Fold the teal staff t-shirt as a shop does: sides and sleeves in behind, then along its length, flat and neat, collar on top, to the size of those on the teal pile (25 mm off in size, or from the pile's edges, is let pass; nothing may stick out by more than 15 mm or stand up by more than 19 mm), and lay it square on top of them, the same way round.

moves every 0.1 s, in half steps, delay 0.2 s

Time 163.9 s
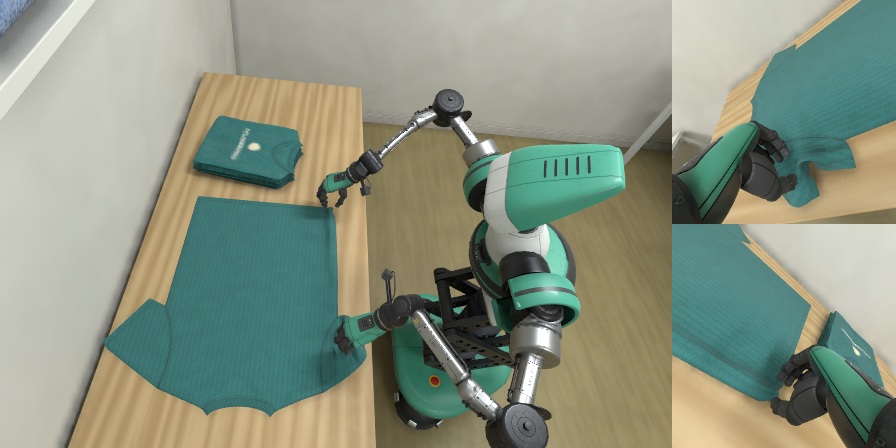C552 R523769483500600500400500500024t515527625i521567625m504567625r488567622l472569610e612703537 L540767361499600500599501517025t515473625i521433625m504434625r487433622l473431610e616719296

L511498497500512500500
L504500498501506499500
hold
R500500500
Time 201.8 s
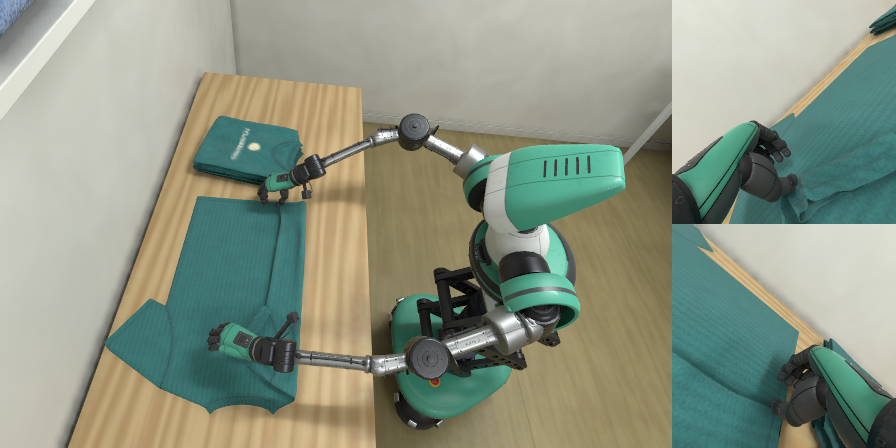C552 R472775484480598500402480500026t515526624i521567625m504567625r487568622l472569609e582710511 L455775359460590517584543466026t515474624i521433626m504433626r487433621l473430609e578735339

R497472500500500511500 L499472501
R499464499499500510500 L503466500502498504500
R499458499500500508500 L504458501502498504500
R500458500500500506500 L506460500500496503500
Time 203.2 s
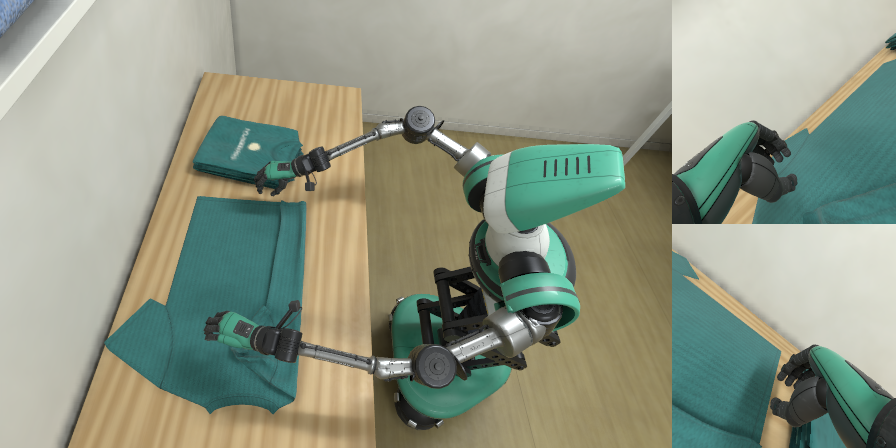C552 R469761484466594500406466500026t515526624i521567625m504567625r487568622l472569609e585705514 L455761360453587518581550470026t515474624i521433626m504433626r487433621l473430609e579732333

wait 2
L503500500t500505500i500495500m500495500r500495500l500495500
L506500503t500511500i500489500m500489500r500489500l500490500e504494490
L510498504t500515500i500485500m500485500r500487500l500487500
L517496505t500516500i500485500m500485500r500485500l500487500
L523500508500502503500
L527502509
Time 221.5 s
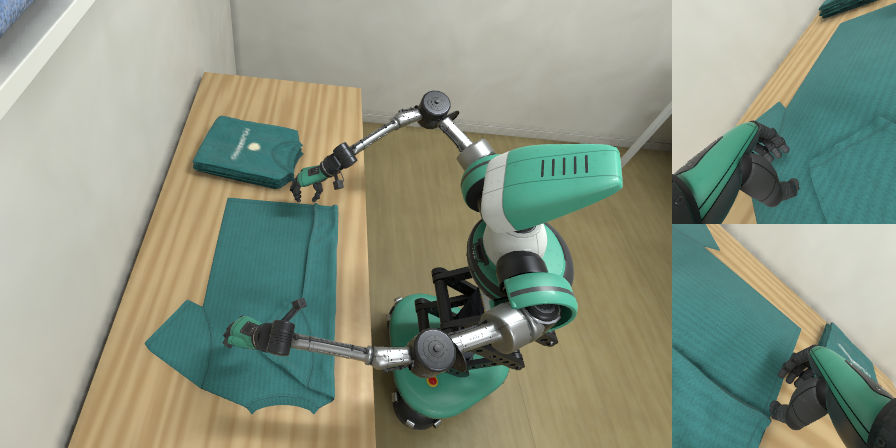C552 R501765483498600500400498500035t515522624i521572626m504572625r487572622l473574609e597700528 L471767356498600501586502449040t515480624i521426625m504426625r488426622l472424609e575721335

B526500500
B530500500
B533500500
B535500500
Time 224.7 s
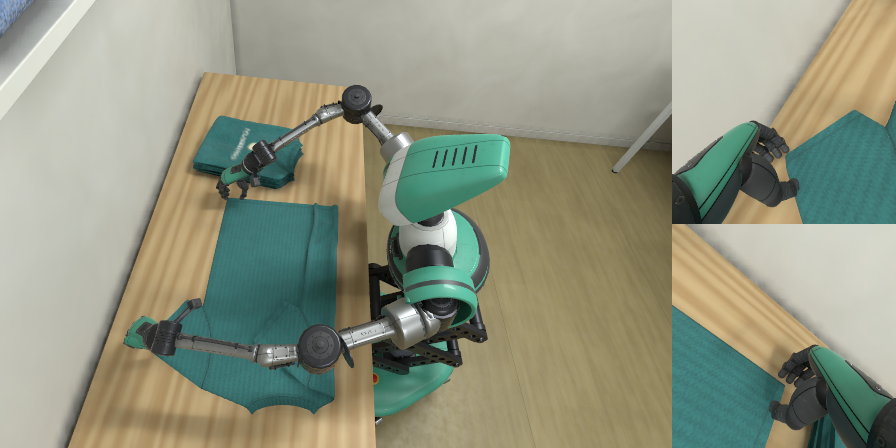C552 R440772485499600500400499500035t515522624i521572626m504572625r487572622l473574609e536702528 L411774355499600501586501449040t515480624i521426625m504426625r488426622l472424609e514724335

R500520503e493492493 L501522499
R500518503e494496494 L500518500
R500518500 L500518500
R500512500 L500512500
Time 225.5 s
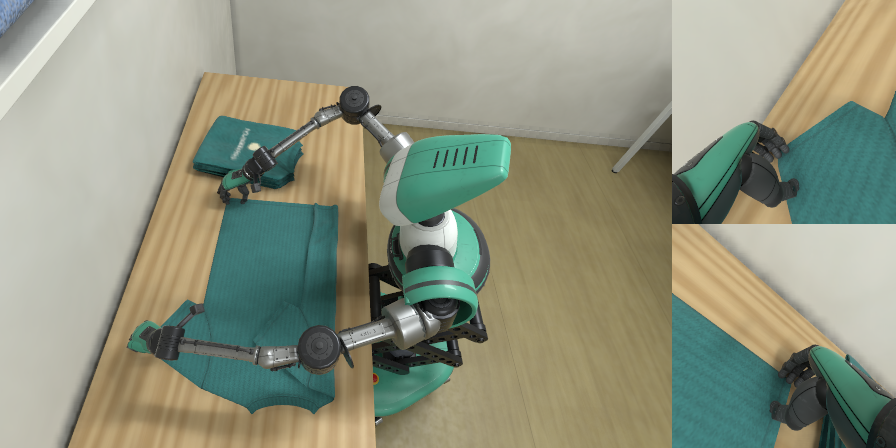C552 R440778485499600500400499500035t515522624i521572625m504572625r487572622l473574609e534702526 L411780355498600501586502449040t515480624i521426625m504426625r488426622l472424609e514727336

R500510500t501499501m501500501
Rt501501501i500498500m501498501r500498500l500498500 Lt500498500i500502500m500502500r500502500l500502500
R503510500t501510498i500494499m500498499r500494500l500494500 L501508499t501489498i500505499m500503499r500506500l500505500
R504510501t502521494i499489497m500495498r500493500l500494500 L503510497t502479495i500510498m500505498l500505500
R504510501t503529490i499485496m500492498r500494500l500495500 L504508496t503472492i499514497m500507498l500504500
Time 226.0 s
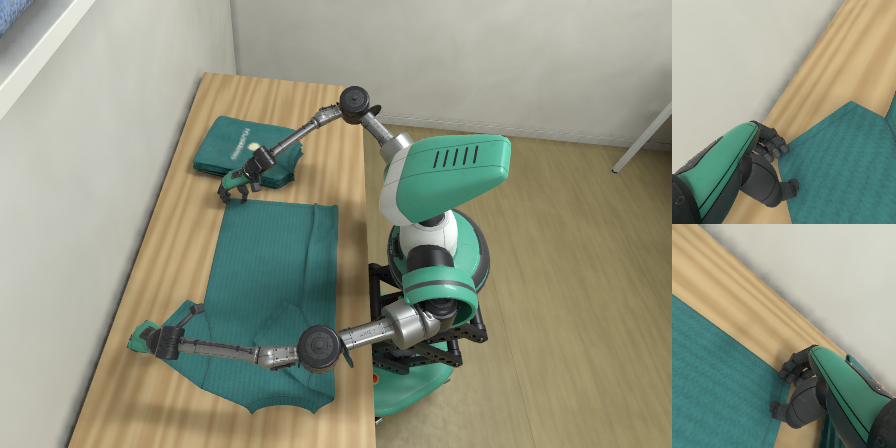C552 R440778485499600500400499500034t515522625i521571625m504571625r487572622l473574609e534702526 L411780355498600500586502449039t515480624i521426625m504426625r488426622l472424609e514727336

R504508501l500497500 L503506497i499512498m500507499r500503500l500503500
R506504500t501512496i500492499m500495500r500497500l500497500 L504506496t501487496i500509498m500506499r500504500l500504500
R507504501t501508497i500493498m500497500r500497500l500496500 L507504496t501492498i500508499m500505500r500505500l500505500
R508504500t501510497i500491498m500496500r500496500l500496500 L507504496t501492498i500508498m500505500r500505500l500505500
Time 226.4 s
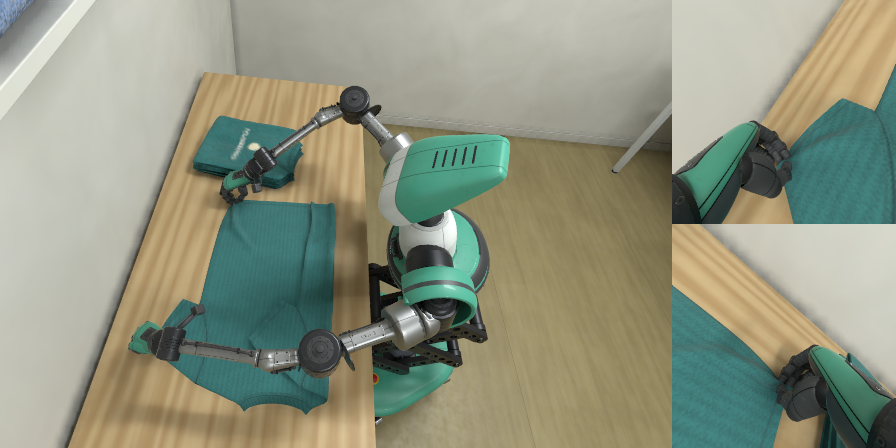C552 R441779486499600500400499500001t517545618i520559623m504563623r487564622l472567609e535702527 L411781355498600501586502449004t517455618i520438623m504434623r488432622l472430609e515728334

Rt501511496i500490497m500496499r500496500l500496500 L504506496t501492497i500509498m500505500r500504500l500505500
R506506500m500496499l500497500 L504506496t501491497i500510497m500505499r500504500l500505500
R506506500t501512495i499488496m500495499r500497500l500497500 L506506494i500511497r500504500
R507506501 L506506494t501489496i499512497m500504499l500503500
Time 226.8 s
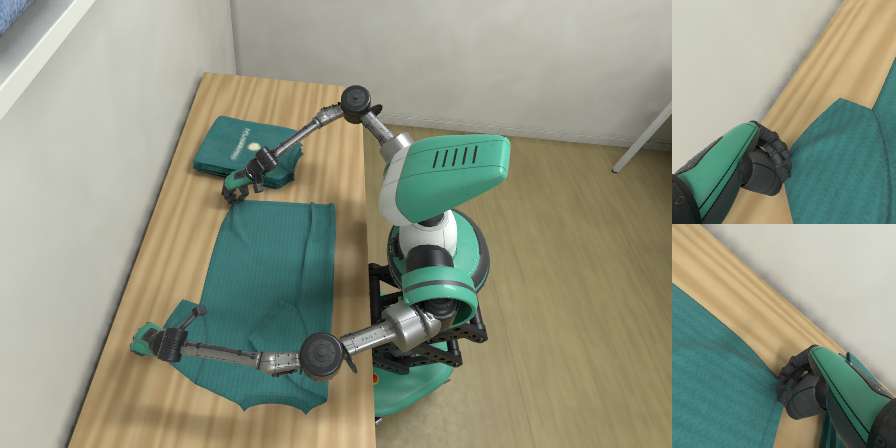C552 R442779485499600500400499500000t517546619i521559624m504561623r487560622l472562609e535702527 L412781354498600501586502449000t517454619i521439624m504439623r488438622l472436609e516728333

R507506501t501513495i499487496m500495499r500498500l500498500 L507506496t500489495m500505499r500503500
R508506500t501513494 L507508496t501488495i499513496l500502500
R508506500t501514494i500486496m500495499r500498500l500498500 L506508494t501487494i500514495m501505499r500502500l500502500
R508508500i500485495m501494498 L506508494t501486494m501505499r500502500
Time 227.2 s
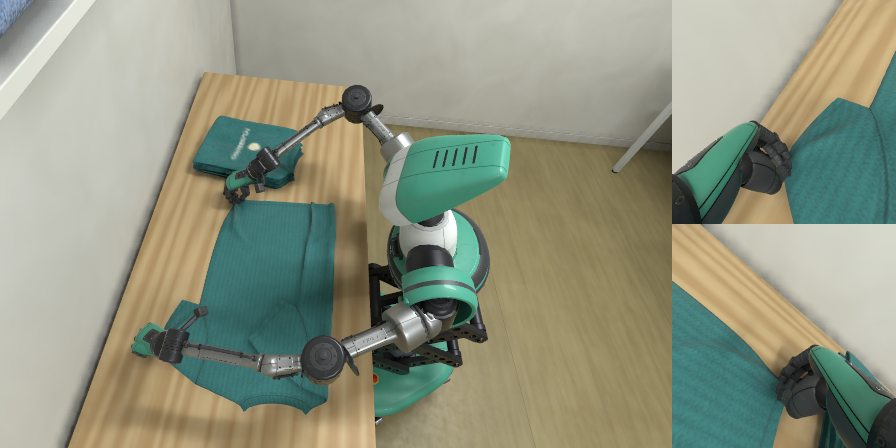C552 R443778485498600500400498500000t517546620i520560625m504560624r487557622l472559609e536702528 L414780354498600501586502449000t517454620i520440625m504441623r488442622l472440609e517728331

R507508501t501515493r500498500l500498500 L507508496i499515495l501502500
R507508501i500485495m501493498r500498500 L508508494t501486493i499515495m500506498r500502500
Lt501485493l500502500
L506508494
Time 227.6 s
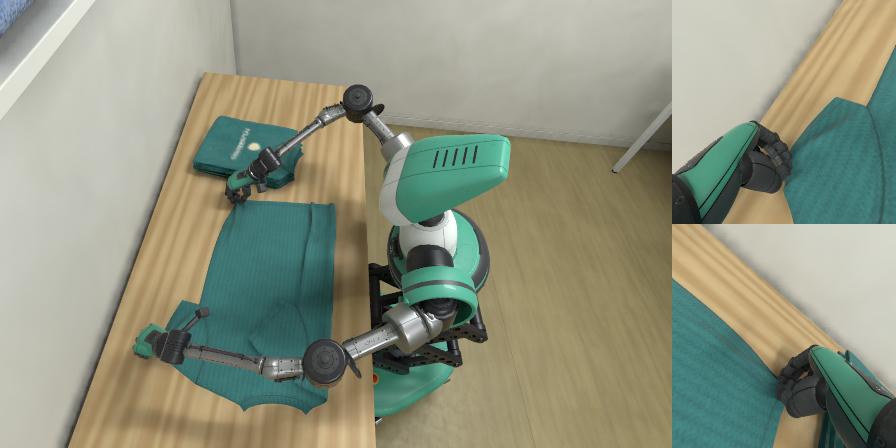C552 R444778485498600500400498500000t517546620i521559625m504559624r487555622l472557609e537702529 L415780353498600501586502449000t517453620i521440625m504442624r488444622l472442609e518728329

Rt501517492i498485494m500493497l500499500 Li499516494m500506498r500501500
Ri498484494r500499500 Ll500501500
hold
Lt501484492r500501500
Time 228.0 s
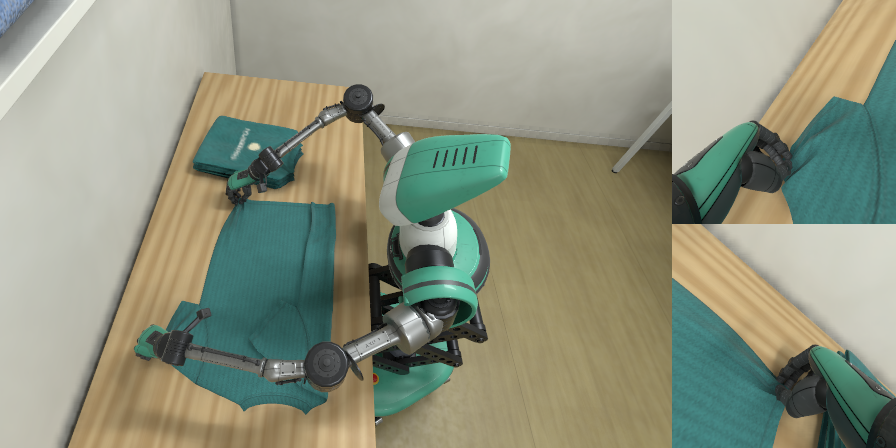C552 R445778485498600500400498500000t517545621i521559625m504558625r487554622l472556609e537702529 L415780353498600501586502449000t517453620i521440625m504443624r488446622l472444609e518728327

Rl501499500
Rt501518492
hold
Rm500493497
R501508501r500499500 L499508499i499517494
R501506501 L499506499
R501504501i499483494 L500500497m501506497l500501500
R501500501 L501496499t501483492
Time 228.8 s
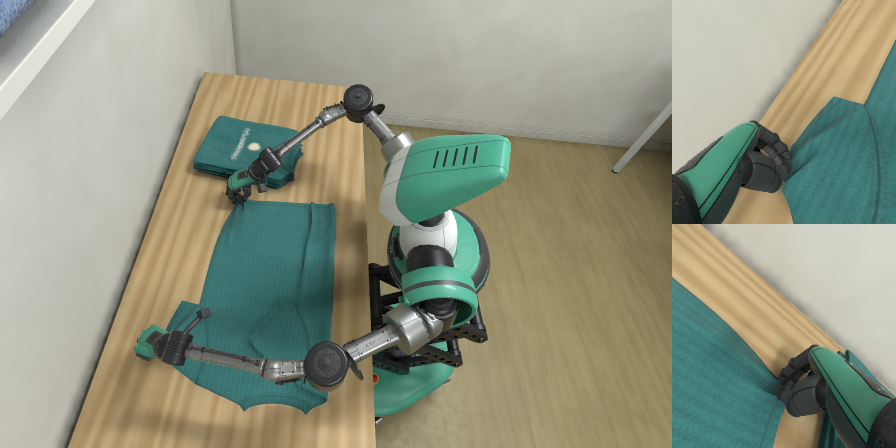C552 R445778485498600499400498500000t517545621i521559626m504558625r487553622l473555609e537702529 L415780353498600501586502449000t517453621i521440626m504444624r488447622l472445609e518728327

R501496501m501492497l500499500 L501490499r500501500
R501492501t502519491 L503484500
R501490501 L503480500m500506498
R500488500i500482493r500499500 L503478500
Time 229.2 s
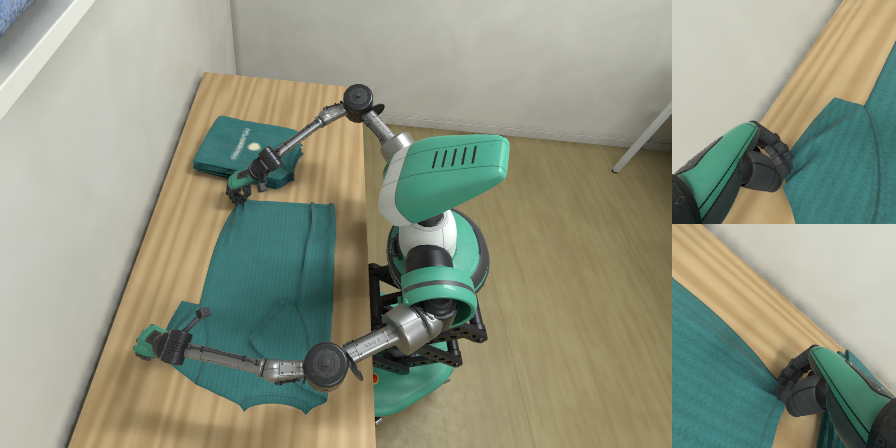C552 R445778485499600500400499500000t517545621i520559626m504557625r487552622l473554609e537702529 L415779352498600501586502449000t518453621i522440626m505444624r488447622l472445609e518727327

R501488499 L503474500e501482496
R501488499 L503472500500498500500i498517493l500501500
R503488500 L504468498500496500500
R504488501m500493497 L506472500500496500500
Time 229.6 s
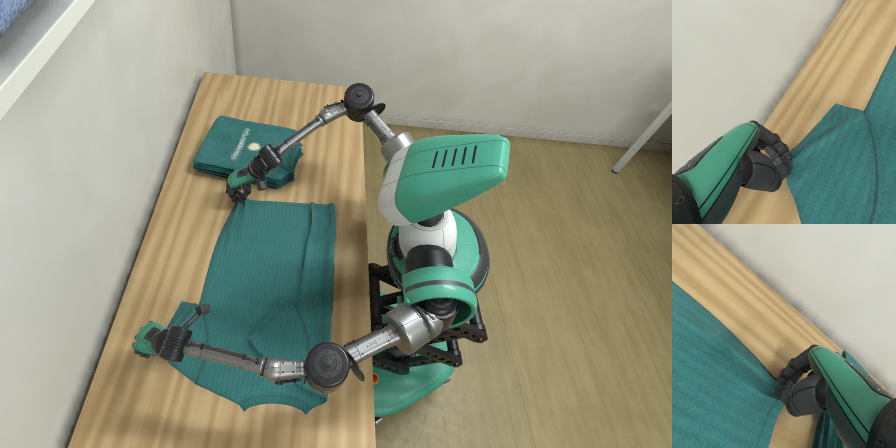C552 R445775485499600500400499500000t517545622i521559626m505557625r487551622l473554609e538701529 L416774353498600500586502449000t518453621i522440626m504445624r488448622l472446609e519725326

R503490500 L504474501500496500500
R503494500 L503484500
Rl500499500 L503492500
hold
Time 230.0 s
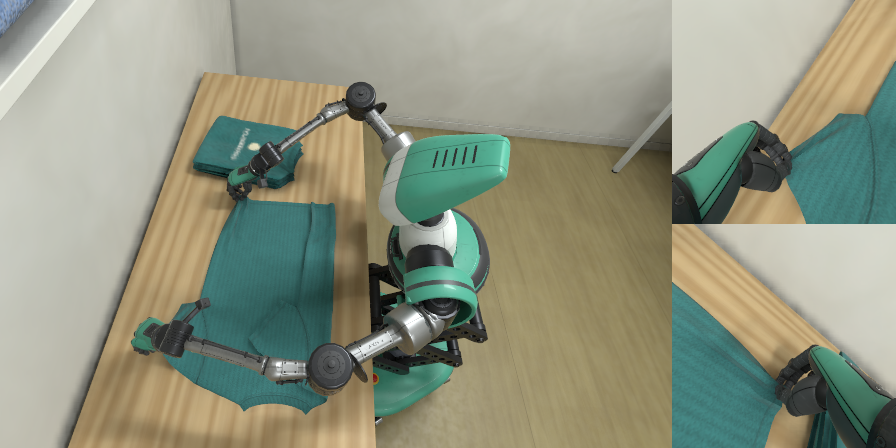C552 R446773486499600500400499500000t517545622i521559626m504556625r487551622l473554609e539700530 L417769353498600500587502451000t517453621i520440626m504445624r488448622l472446609e520722324

hold
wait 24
L500498500
R500498500 L500496500
L503494500
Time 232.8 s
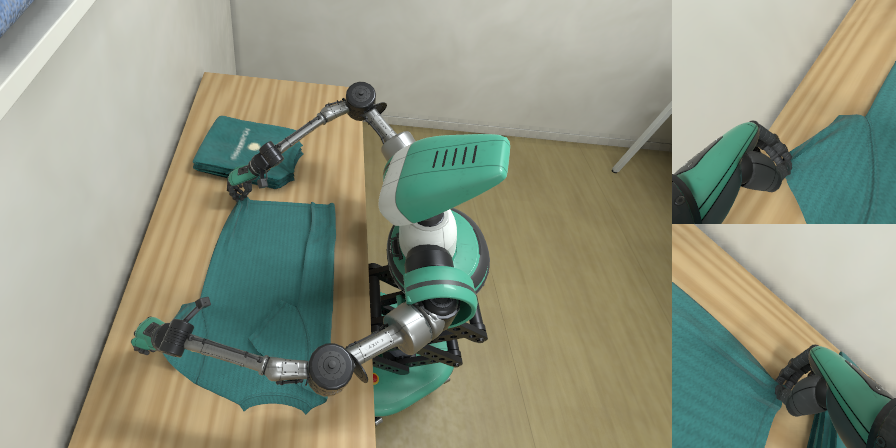C552 R446773485499600500400499500000t517545622i521559626m504555625r487551622l473553609e539700530 L417768353499600500587502451000t517453621i520440626m504445624r488448622l472446609e520722324

R501496501 L504490498501498501500
R503494500 L506486500501496501500
R503492500 L508482500500496500500
R504490498500500503500 L511478500500496500500
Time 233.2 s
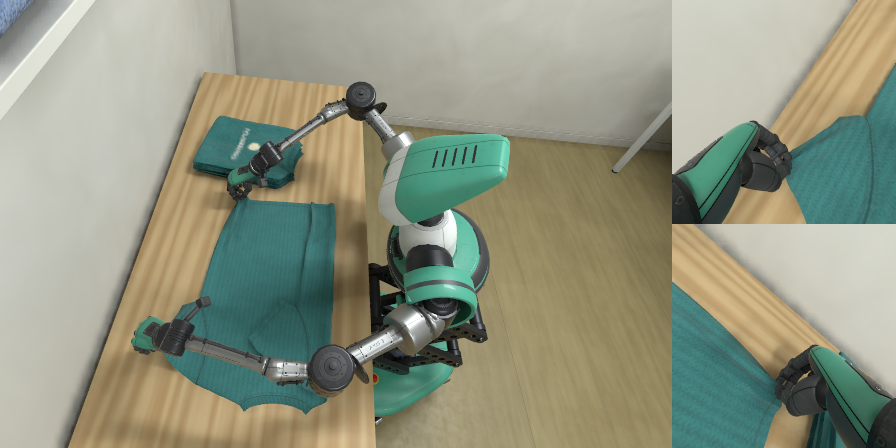C552 R446773486499600500400499500000t517545622i521559626m504555625r487551622l473553609e539700530 L417767352498600501588502452000t517453621i520440626m504445624r488448622l472446609e520722323

R506490500 L514474500500496500500
R507488501 L516470501500494500500
R507488501 L520466500500492500500
R508486500500500503500 L523464500501492501500
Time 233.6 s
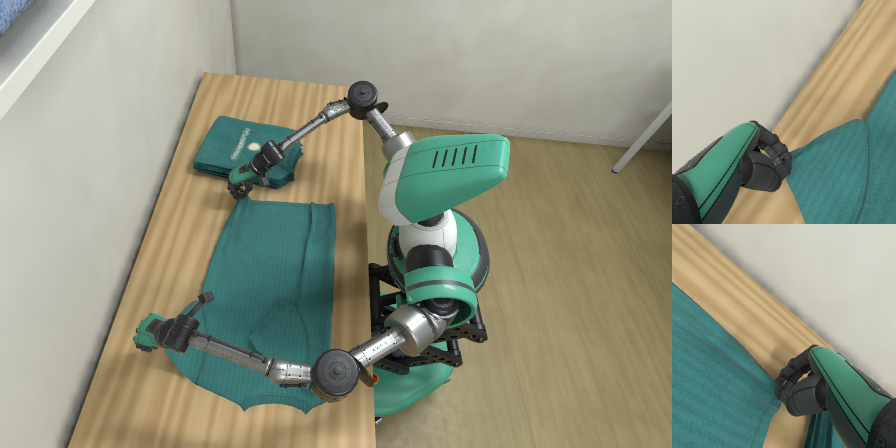C552 R447771485498600500400498500000t517545622i521559626m504555625r487551622l473553609e540699531 L420762353498600501589502455000t517453621i520440626m504445624r488448622l472446609e522720320

R510486501 L527464498501490501500
R511486500500500503500 L531464499500490500500
R513488501500500503500 L533468501500490500500e525478474
R513490501500500503500 L533472501500488500500
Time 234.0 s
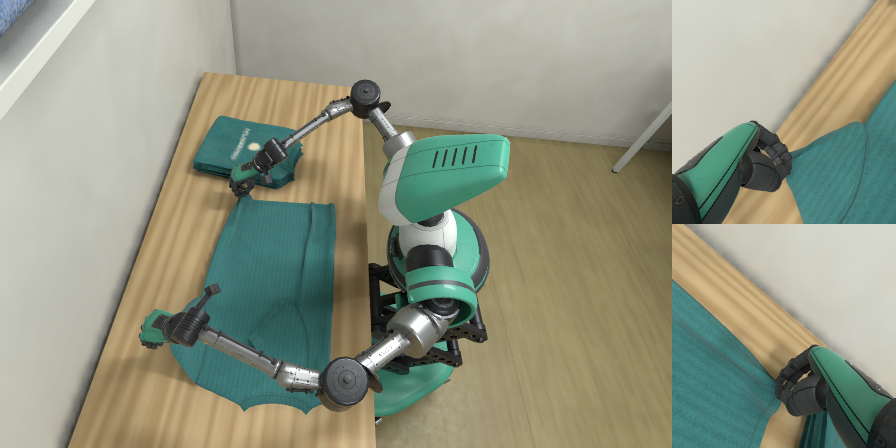C552 R448768486496600500400496500000t517545622i521559626m504555625r487551622l473553609e542699532 L424755353497600501592504461000t517453621i520440626m504445624r488448622l472446609e526717315

R513490501499500504500 L534472499500486500500
R514492500500500506500 L538474501500488500500
R517492500500500506500 L541476501501488501500
R517492500500500506500 L544478500501486501500
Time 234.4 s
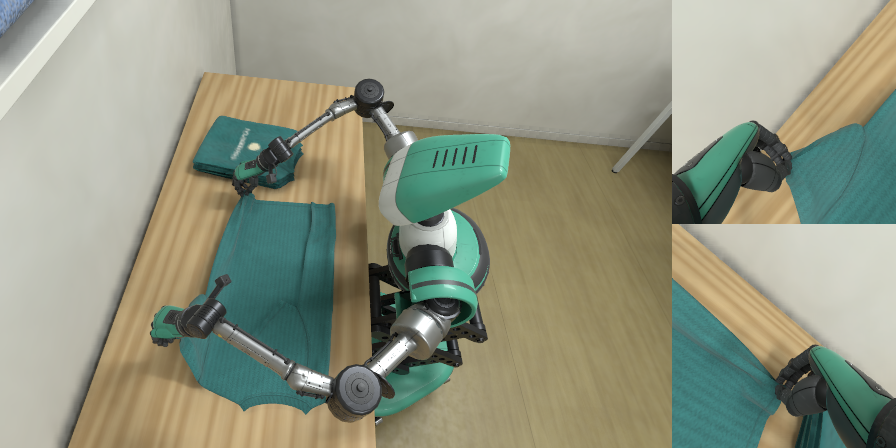C552 R451766486493600500400493500000t517545622i521559626m504555625r487551622l473553609e545699534 L431749353496600501595504469000t516453621i520440626m504445624r488448622l472446609e531714310

R517492500 L545480499500484500500
R518492501499500504500 L547480500500484500500
R518492501500500506500 L547482500500486500500
R520494500500500506500 L550484500500486500500
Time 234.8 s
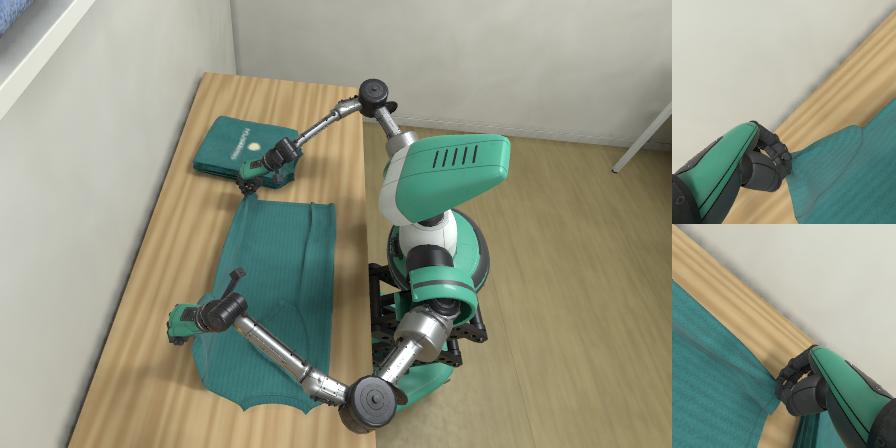C552 R454765486490600500400490500000t517545622i521559626m504555625r487551622l473553609e549700536 L440745353495600501598505479000t516453621i520440626m504445624r488448622l472446609e538712304

R518496498 L550486500500486500500
R518498501500500503500 L550490500501484499500
R517498500 L547496500500486497500
R517498500 L547500500499486499500
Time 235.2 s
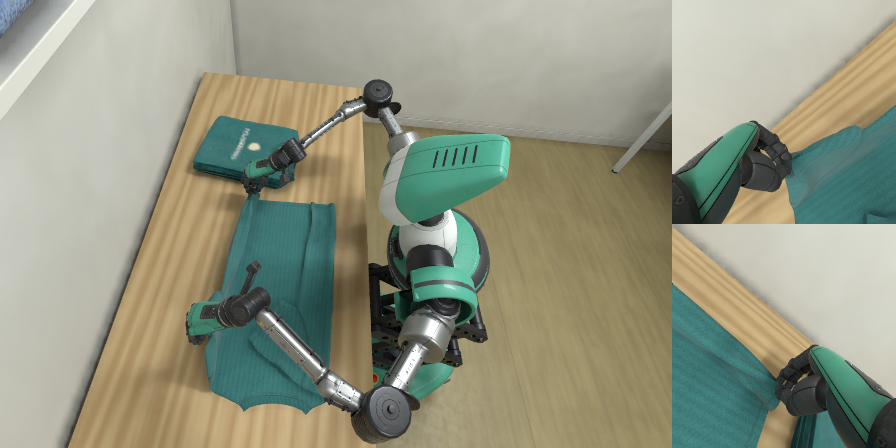C552 R458764486487599500401487500000t517545622i521559626m504555625r487551622l473553609e553702539 L450742353494600501599506490000t516453621i520440626m504445624r488448622l472446609e544712300

R517500500 L547502500499486499500
R518502501 L547504500500488497500e528496485
R518502501 L547508500500488497500
R518502501 L548512499501488496500
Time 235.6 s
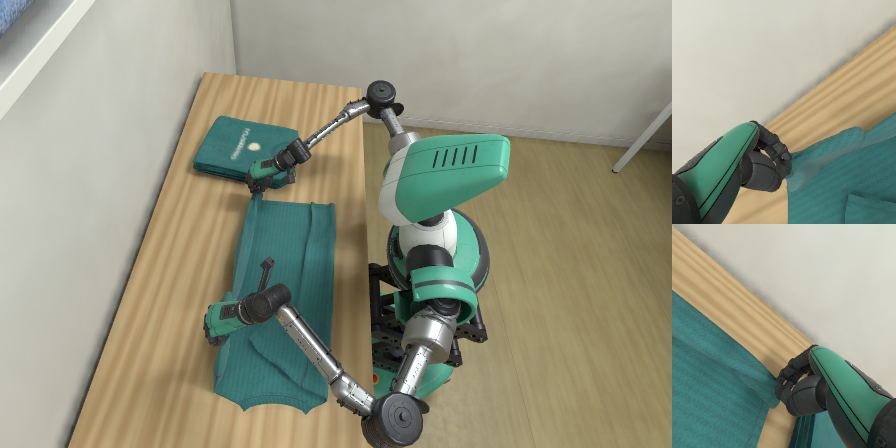C552 R461764486486599500401486500000t517545622i521559626m504555625r487551622l473553609e556704540 L460742353495600500600505500000t516453621i520440626m504445624r488448622l472446609e549712297

R517504500 L548514499500488494500
R517504500 L545514499500488494500
R517504500 L544516500500488494500
R517504500 L544518500501488496500
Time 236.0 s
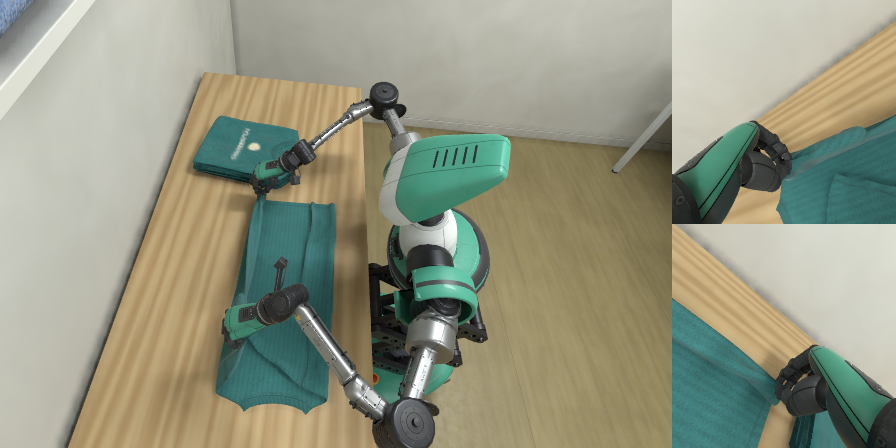C552 R465765486486599500401486500000t517545622i521559626m504555625r487551622l473553609e559706542 L470745353497600500600503509000t516453621i520440626m504445624r488448622l472446609e555712295

R517504500 L541518501501488496500
R517504500 L540520499500488494500
R514506500500500497500 L540524499500488494500
R514508500 L538528501501488493500
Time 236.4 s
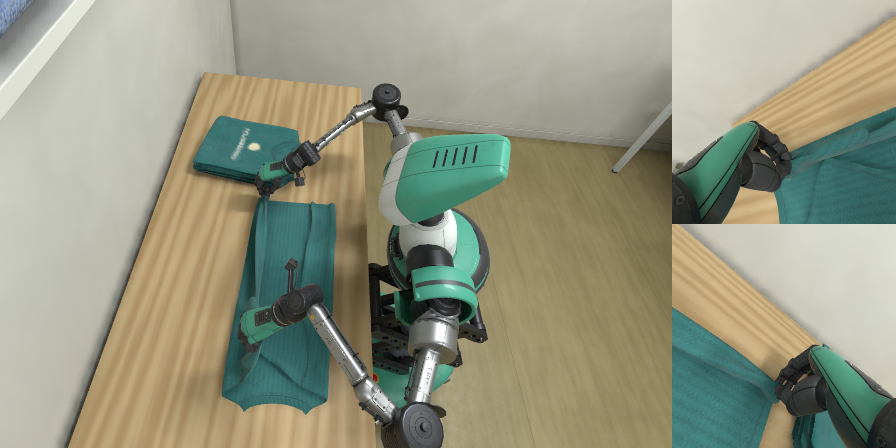C552 R468766486486599500401486500000t517545622i521559626m504555625r487551622l473553609e562708543 L479748353500600501598500518000t516453621i520440626m504445624r488448622l472446609e559714293

R514510500500500494500 L537532499501490493500
R514510500 L534534499501490493500
R513510501500500494500 L531536499501490493500
R511512500500500494500 L525538499501492493500
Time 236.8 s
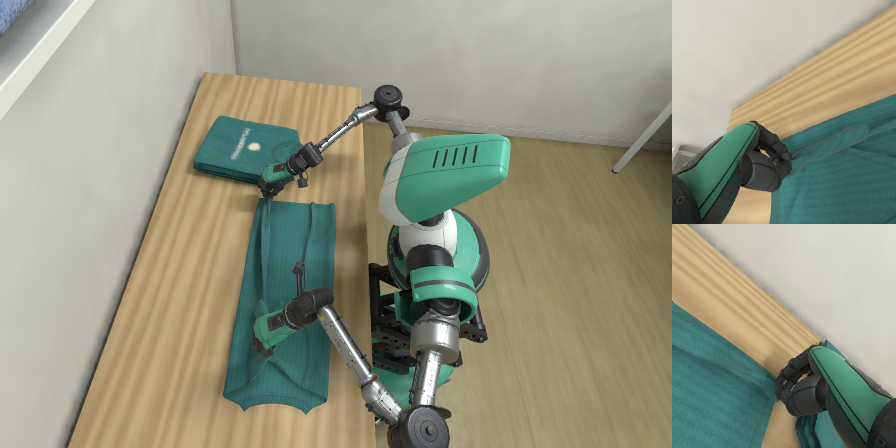C552 R471767486488599500401488500000t517545622i521559626m504555625r487551622l473553609e563709544 L486754353504600501597496525000t516453621i520440626m504445624r488448622l472446609e562715292

R508512500 L520536500501494493500
R508510500500500497500 L517536500501494493500
R507510501500500497500 L514532500501494496500
R506508500501500496500 L511530500
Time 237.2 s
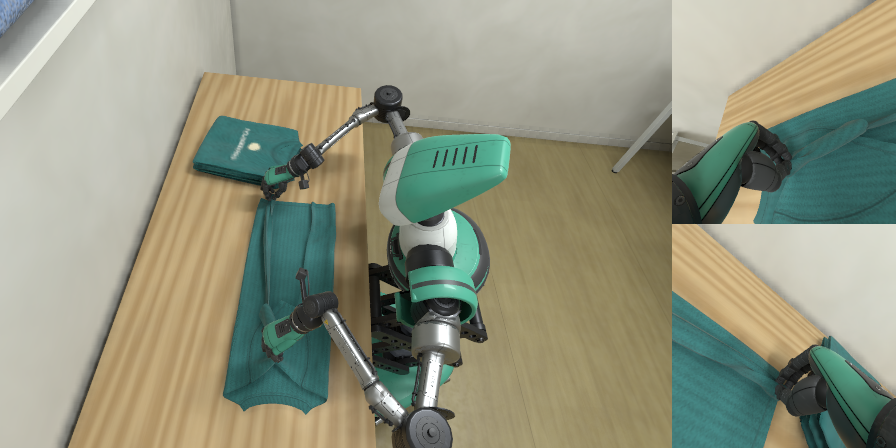C552 R473770486491600500400491500000t517545622i521559626m504555625r487551622l473553609e564710544 L492762353509600503595491531000t516453621i520440626m504445624r488448622l472446609e564717291

R503508500 L508526500501498499500
R503506500500500497500 L506524500
R503506500 L503520500500498497500
L503516500
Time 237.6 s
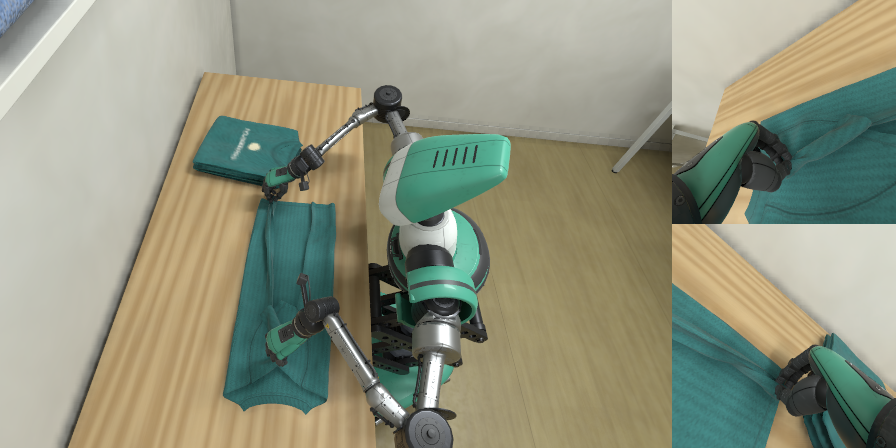C552 R474772486494600500400494500000t517545622i521559626m504555625r487551622l473553609e563710544 L494768353511599504594489533000t516453621i520440626m504445624r488448622l472446609e566718291

R500502500 L500510500
R500502500 L501506499
hold
hold
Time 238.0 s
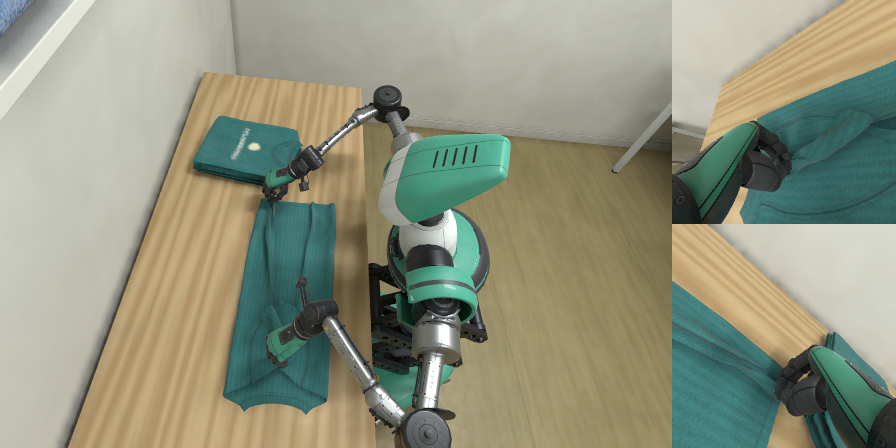C552 R475773486494600500400494500000t517545622i521559626m504555625r487551622l473553609e563710544 L495771353512599504593488534000t516453621i520440626m504445624r488448622l472446609e565718291

hold
R500502500500500494500e494502500 L500504500503500497500
R501504501500500492500 L500510500504500493500
R503506500501500490500 L500514500504500490500
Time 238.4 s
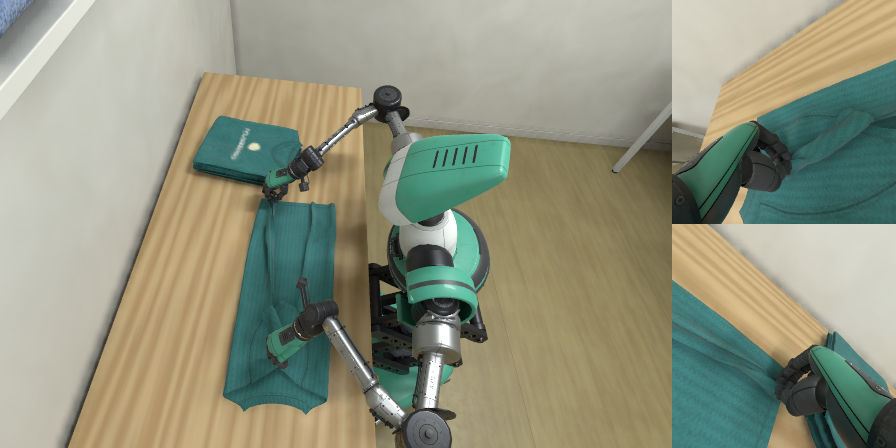C552 R475773486494600500400494500000t517545622i521559626m504555625r487551622l473553609e563710544 L495772353512599504593488534000t516453621i520440626m504445624r488448622l472446609e565718291

R500504500500500492500 L501512501503500491500i500517494
R501504501500500492500t500510496i499489496m500500499r500505500l499505500 L503508500503500491500t501492496i500511496m500500499r500495500l500495500
R501502501500500489500t498491501i500502498m500509500r500512500l499512501 L504504501503500491500t499510502i500498499m500491500r500488500l499489501
R501500501500500489500t498479503i500511500m500515501r500516500l500517500 L506500503504500490500t499523504i500489500m500485501r500485500l500486500
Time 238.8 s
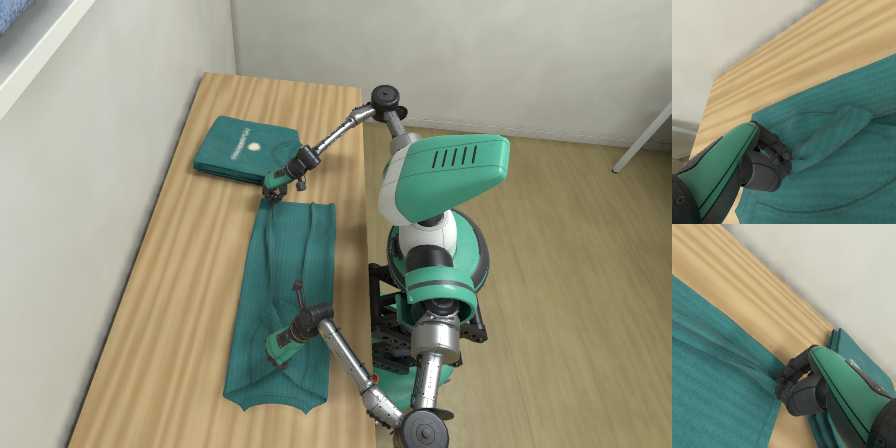C552 R475774486501600500400501500000t517545622i521559626m504555625r487551622l473553609e561709543 L495774353518598507592481534000t516453621i521441626m504445625r488448622l472446609e565719291

R500498500501500490500t498476503i500513500m500515501r500511499l501515500 L506500503504500490500t499525503i500487500m500485501r500490499l501485500e492490503
R501500499500500492500m500509501r500510500l500510499 L506498503503500491500t499517502m500491501r500491500l501490499
R503500500500500492500t500494500i500504500m500503500l500505499 L506496503503500491500t500506500i500497500m500497500
R501498501501500490500 L507498501504500490500t500501500r500496500
